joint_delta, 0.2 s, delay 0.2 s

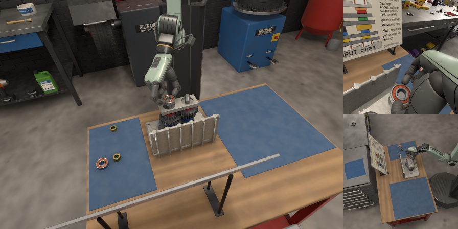R joints -10 -1 128 -10 -87 43, 554 78 194, 16 30 -94, 87 -49 -1, 24, tips 23 26 130, 23 85 131, 8 54 76, -13 52 68. Torso joints 707. Base. Camera 1082 241 666, -68 -20 -70, -23 97 -6

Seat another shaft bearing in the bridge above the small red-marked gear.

R501486483500532505485t501515495i502486494m500500500r500500500 B500500500
